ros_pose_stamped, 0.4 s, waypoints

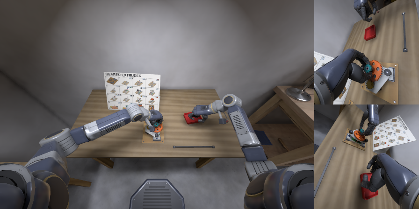R 486 -248 125, 0 1 -100, 34 94 1, 11, tips 17 29 107, 18 65 108, 6 44 74, -10 40 66, -21 39 59. L 468 4 107, 0 0 -100, -59 80 0, 23, tips 15 -26 124, 23 -64 125, 6 -64 125, -10 -41 57, -21 -40 52. Base. Head 0 50. Camera 111 -1 733, 64 0 -77, 0 -100 0
right_pose: {position: {x: 0.4856, y: -0.2483, z: 0.1249}, orientation: {x: -0.170, y: -0.985, z: -0.003, w: 0.001}}
right_gripper: {position: 0.0107}
right_thumb: {thumb_x: 0.0173, thumb_y: 0.0287, thumb_z: 0.1067}
right_index: {index_x: 0.0176, index_y: 0.0652, index_z: 0.1077}
right_middle: {middle_x: 0.0061, middle_y: 0.0437, middle_z: 0.0742}
right_ring: {ring_x: -0.0099, ring_y: 0.0401, ring_z: 0.0661}
right_little: {little_x: -0.0210, little_y: 0.0391, little_z: 0.0594}
left_pose: {position: {x: 0.4676, y: 0.0040, z: 0.1072}, orientation: {x: -0.313, y: 0.950, z: 0.001, w: 0.000}}
left_gripper: {position: 0.0232}
left_thumb: {thumb_x: 0.0150, thumb_y: -0.0261, thumb_z: 0.1242}
left_index: {index_x: 0.0235, index_y: -0.0642, index_z: 0.1249}
left_middle: {middle_x: 0.0064, middle_y: -0.0643, middle_z: 0.1251}
left_ring: {ring_x: -0.0096, ring_y: -0.0412, ring_z: 0.0574}
left_little: {little_x: -0.0214, little_y: -0.0403, little_z: 0.0516}
base: {forward: 0.0000, left: 0.0000, turn_left: 0.000}
head: {pan: 0.000, tilt: 0.873}

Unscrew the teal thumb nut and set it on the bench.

right_pose: {position: {x: 0.4855, y: -0.2484, z: 0.1249}, orientation: {x: -0.170, y: -0.985, z: -0.003, w: 0.001}}
right_gripper: {position: 0.0110}
right_thumb: {thumb_x: 0.0173, thumb_y: 0.0285, thumb_z: 0.1067}
right_index: {index_x: 0.0170, index_y: 0.0650, index_z: 0.1079}
right_middle: {middle_x: 0.0060, middle_y: 0.0436, middle_z: 0.0735}
right_ring: {ring_x: -0.0100, ring_y: 0.0403, ring_z: 0.0660}
right_little: {little_x: -0.0212, little_y: 0.0392, little_z: 0.0590}
left_pose: {position: {x: 0.4679, y: 0.0042, z: 0.1167}, orientation: {x: -0.312, y: 0.950, z: 0.002, w: 0.000}}
left_gripper: {position: 0.0083}
left_thumb: {thumb_x: 0.0152, thumb_y: -0.0356, thumb_z: 0.1220}
left_index: {index_x: 0.0227, index_y: -0.0599, index_z: 0.1236}
left_middle: {middle_x: 0.0062, middle_y: -0.0587, middle_z: 0.1231}
left_ring: {ring_x: -0.0102, ring_y: -0.0428, ring_z: 0.0558}
left_little: {little_x: -0.0217, little_y: -0.0420, little_z: 0.0511}
base: {forward: -0.0001, left: -0.0002, turn_left: 0.000}
